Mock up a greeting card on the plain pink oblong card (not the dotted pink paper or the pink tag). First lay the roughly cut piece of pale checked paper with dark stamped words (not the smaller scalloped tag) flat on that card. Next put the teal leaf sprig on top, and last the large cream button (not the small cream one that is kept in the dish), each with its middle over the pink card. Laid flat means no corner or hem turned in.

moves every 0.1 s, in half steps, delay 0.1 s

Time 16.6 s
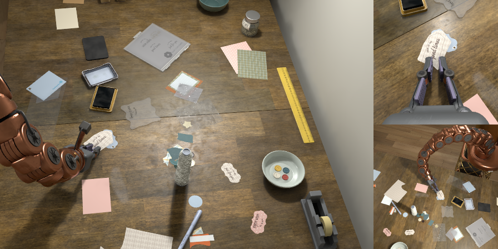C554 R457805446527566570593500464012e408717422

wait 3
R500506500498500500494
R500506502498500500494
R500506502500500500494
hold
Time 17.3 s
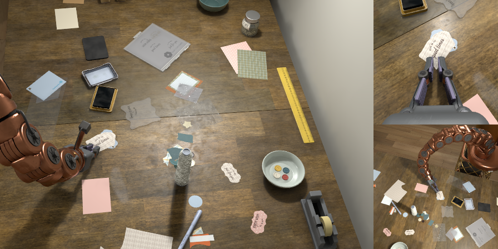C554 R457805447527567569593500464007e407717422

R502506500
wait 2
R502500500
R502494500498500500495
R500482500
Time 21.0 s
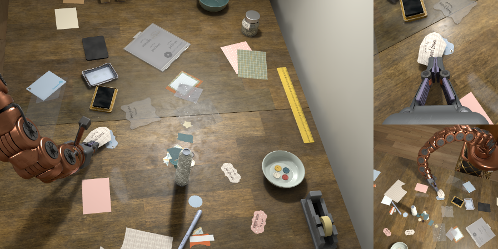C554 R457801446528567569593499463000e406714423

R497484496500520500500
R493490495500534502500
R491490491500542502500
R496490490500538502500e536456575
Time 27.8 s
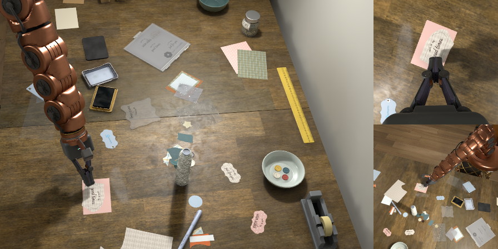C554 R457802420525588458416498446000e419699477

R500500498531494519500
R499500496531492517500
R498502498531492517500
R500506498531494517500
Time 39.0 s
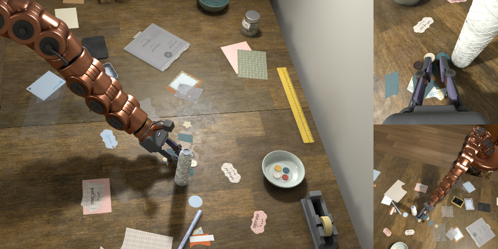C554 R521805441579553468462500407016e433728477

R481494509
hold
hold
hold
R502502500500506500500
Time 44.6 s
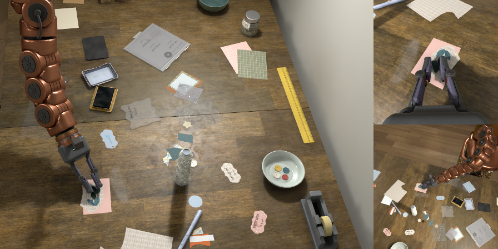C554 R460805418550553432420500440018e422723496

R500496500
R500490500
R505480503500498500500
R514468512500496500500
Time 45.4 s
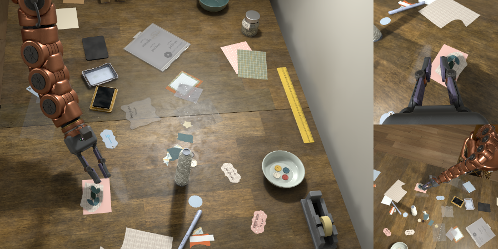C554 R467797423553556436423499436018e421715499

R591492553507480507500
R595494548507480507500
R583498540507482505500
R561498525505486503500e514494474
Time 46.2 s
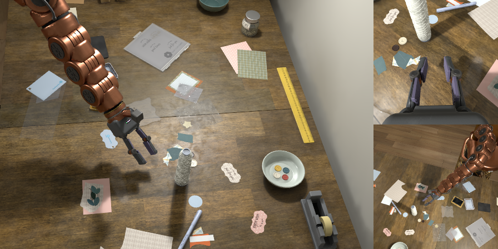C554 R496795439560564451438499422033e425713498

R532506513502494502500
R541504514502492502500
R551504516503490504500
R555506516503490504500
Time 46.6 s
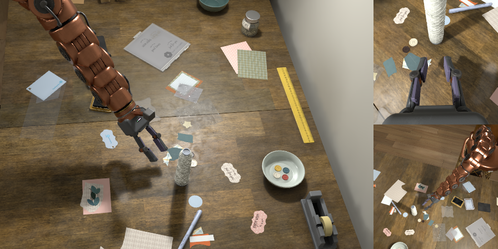C554 R504796442561565456442499419033e431710491

R555506516503490504500
R554504510502492502500
R552506506502492502500
R551508504502492502500
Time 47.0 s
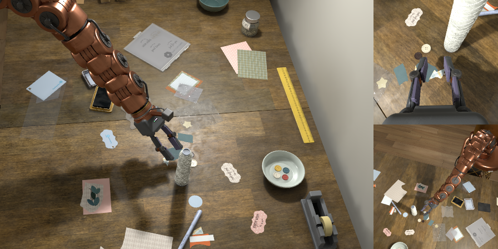C554 R515798444562568461447499415033e437710482

R551504502502494500500
R546508495
R540510486500496498500
R528504487
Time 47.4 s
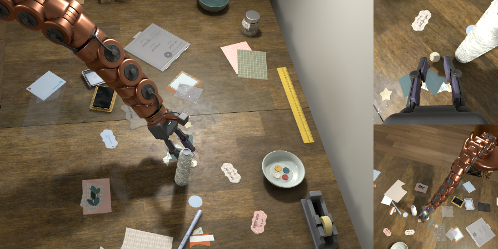C554 R524801444562570465450500413033e442716479

hold
hold
hold
hold
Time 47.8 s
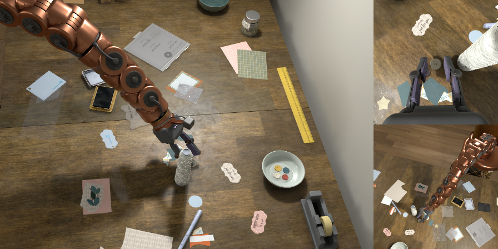C554 R527802443563570465451500413033e443719478

R502498500
R506504499
R510514496
R509518495
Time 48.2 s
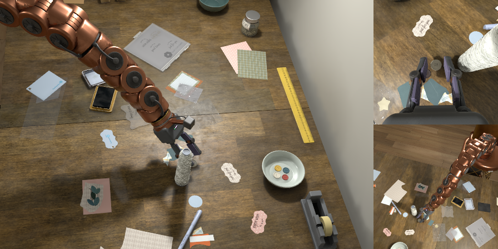C554 R528802443563570465451500413033e444719478

R507516495
R504510497
hold
R500500500
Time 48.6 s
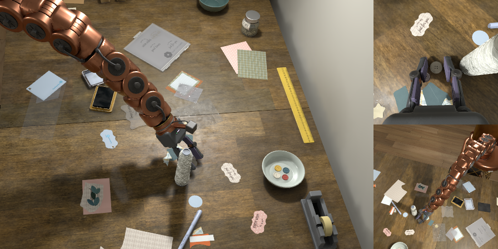C554 R529805442563570465451500413033e445723477

hold
hold
hold
R500500500500502500488
hold
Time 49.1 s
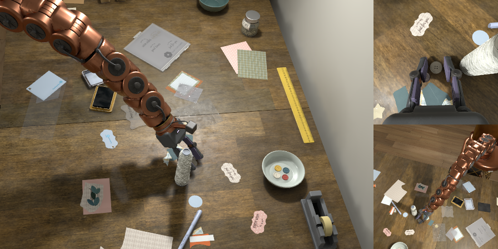C554 R529805442563570465452500413033e445723477

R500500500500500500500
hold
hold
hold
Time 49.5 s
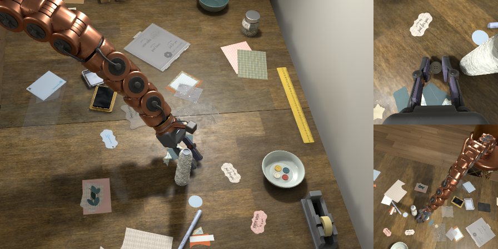C554 R529805442563570465451500413025e445723477

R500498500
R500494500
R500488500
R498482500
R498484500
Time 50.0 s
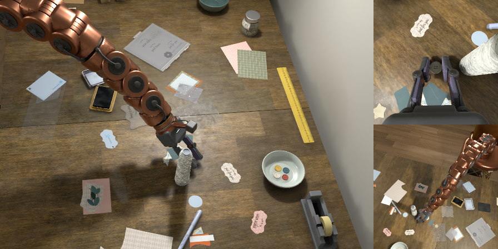C554 R529804442563570465451500413024e445722477

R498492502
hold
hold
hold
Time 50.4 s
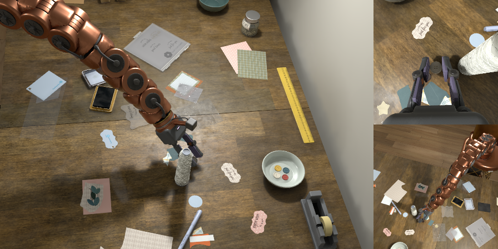C554 R529802442563570465451500413025e444720478

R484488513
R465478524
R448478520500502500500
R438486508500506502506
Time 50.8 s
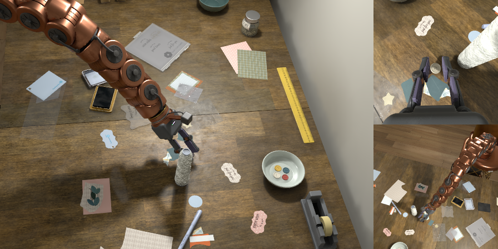C554 R525799445563569465451500413025e442716479

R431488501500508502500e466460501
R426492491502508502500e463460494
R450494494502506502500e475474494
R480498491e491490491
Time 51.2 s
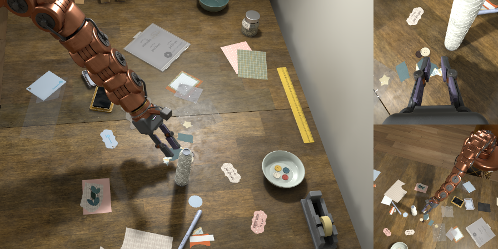C554 R510797445561569462447500415021e436708481

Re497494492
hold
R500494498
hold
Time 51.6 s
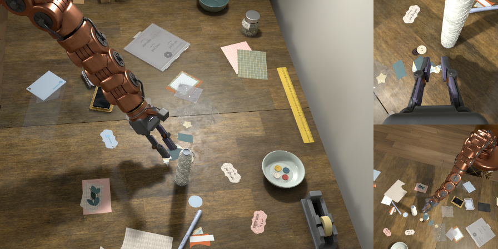C554 R510796444561569461446500416021e435707480

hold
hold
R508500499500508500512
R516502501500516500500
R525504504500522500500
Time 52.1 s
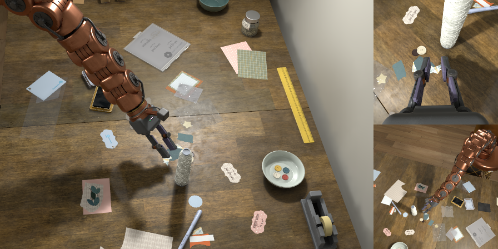C554 R510796444560570460444500417022e435707481

R529506504498528498500
R531510503498532500500
R533504503498534500500
R531506503498536500500
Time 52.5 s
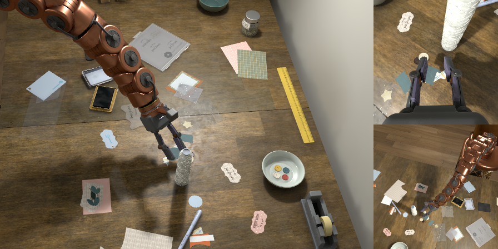C554 R516797444551570450430501429033e441712487

R533510505498536498500
R531510503496534499500
R527514504496530499500
R521516503496524499500
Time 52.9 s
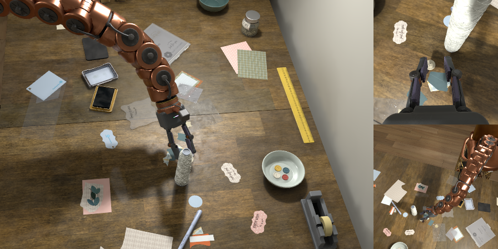C554 R523799445536571439414500449033e450723496

R513514504498516498500
R506510501
R502502500498502498500
R502500500
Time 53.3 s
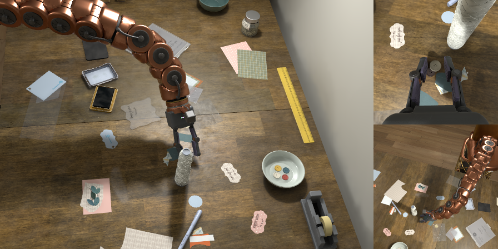C554 R526802446529570435409500460033e455732500

hold
hold
R502506498
R503514495
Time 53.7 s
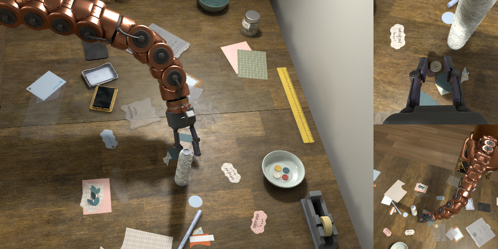C554 R526802446529570434409500460033e455733500

R501516496
R500512498
R500506500
R500504500
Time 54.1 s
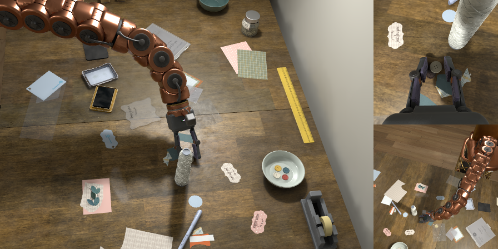C554 R526805445529570434409500460033e455735500

R500502500500500500488
hold
hold
hold
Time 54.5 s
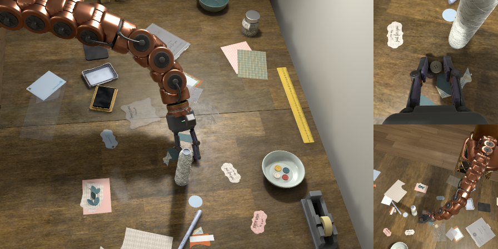C554 R526805445529570434409500460029e455736500

hold
hold
R500498500500500500496
R500494500
R500488500
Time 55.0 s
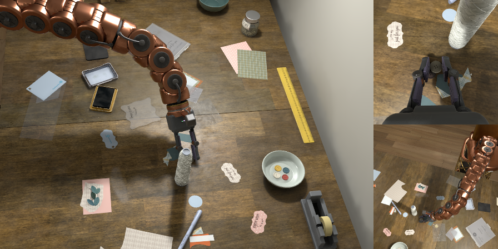C554 R526805445529570434409500460025e455736500

R498482502
R498482502
hold
hold
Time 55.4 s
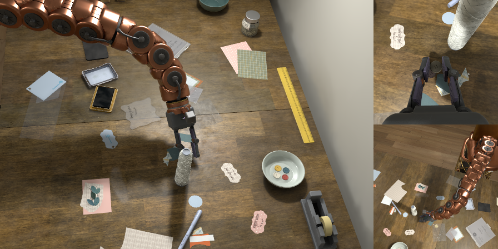C554 R526802445529570434409500459025e455733500

hold
R484486499
R463476496
R441474487
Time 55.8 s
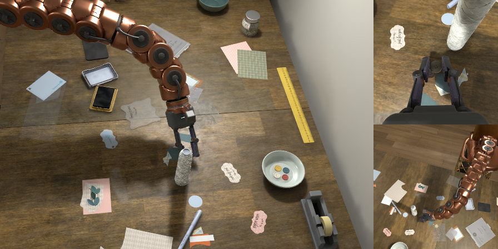C554 R525801445529569434409500459025e454731500

R432484476500500502500
R422486468502498502500
R413492461503498504500
R408494458503498504500
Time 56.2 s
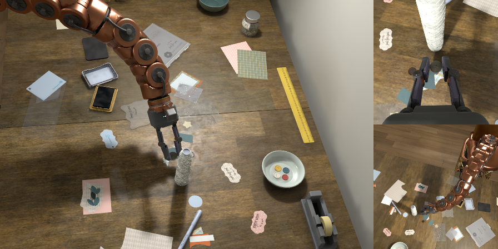C554 R511797441531568434409501458025e446717495

R408496454503498504500
R405498448503498504500e444458440
R407500448502498502500e444466438
R409504447502498502500
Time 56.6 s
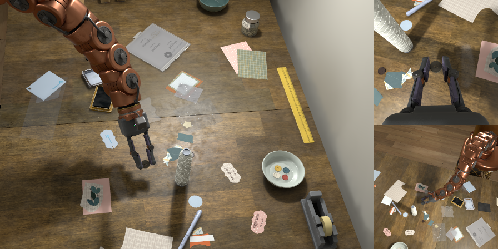C554 R492796432533569435411500455025e435706483

R408506445501498504500
R410512445501498504500
R415516447500498502500e453494445
R428526455
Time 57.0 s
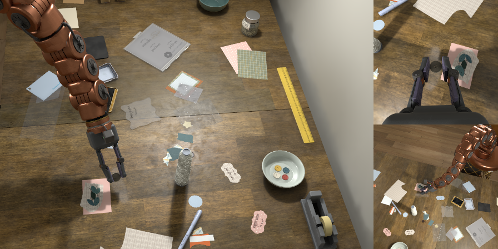C554 R473797421535569436412500452025e424701473

R451532469
R473530484
R489520492500500500500
R497510496
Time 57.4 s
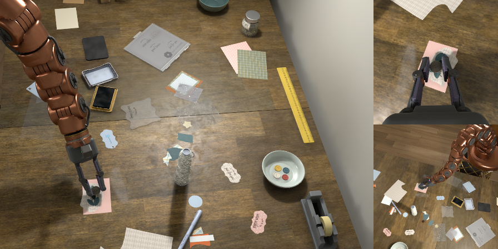C554 R462803414534570437412500452025e418704464

hold
hold
hold
hold
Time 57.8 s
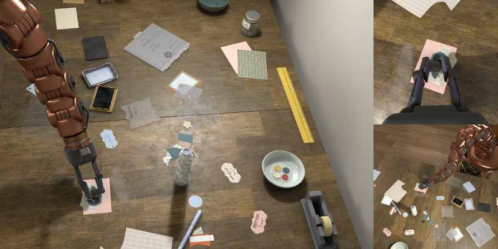C554 R462804414535569437412500452025e418705463

hold
hold
hold
hold
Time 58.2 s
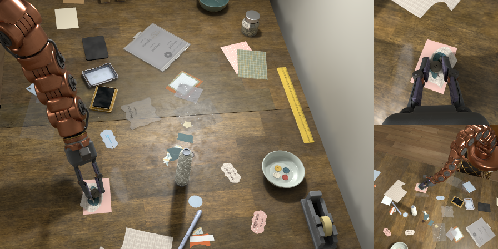C554 R462804414535569437412500452025e418705463

R500500500500500500510
R500500500500500500508
hold
hold
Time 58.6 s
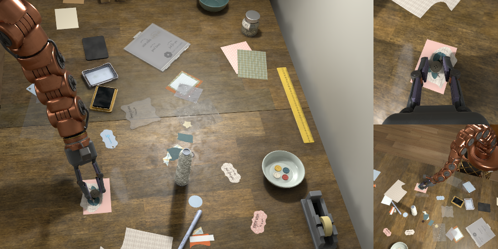C554 R462804414535569437412500452033e418705463

R500498500
R500492500
R500482502
R499470504
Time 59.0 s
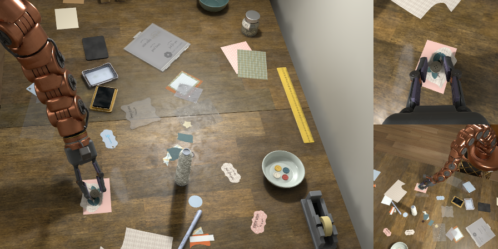C554 R462803414535569437412500452033e418704463

R495458509
R489446518
R483436531
R476436542
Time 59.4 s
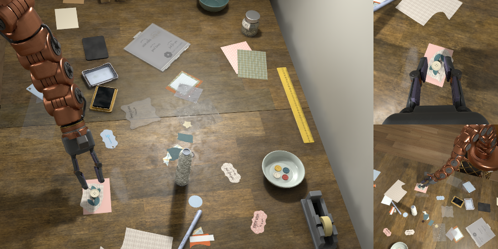C554 R460792417535569437412500452033e415697467

R477442546e466446542
R478452542e469454537
R483468531
R491486518
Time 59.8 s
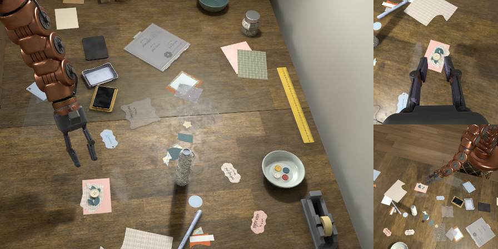C554 R455781425535569437412501452033e408685475

hold
hold
R498500500
hold
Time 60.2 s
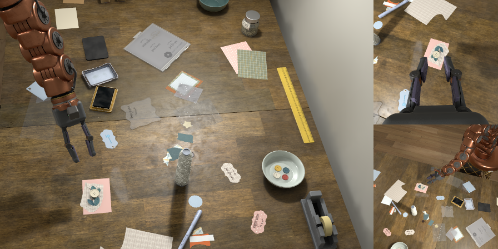C554 R455780427535569437412500452033e407683478

hold
hold
hold
hold
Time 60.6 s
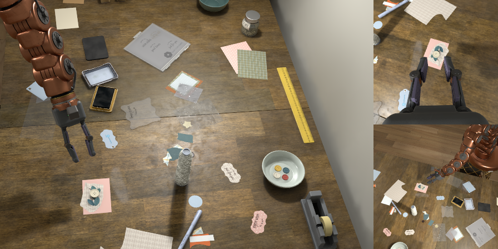C554 R454780427535569437412500452033e406683478

hold
hold
hold
hold
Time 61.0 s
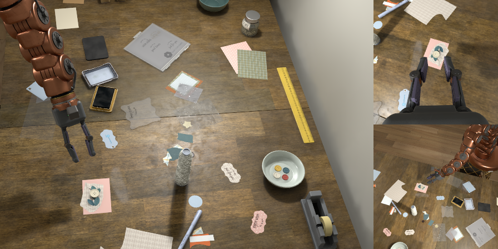C554 R454780427535569437412500452033e406683478

done
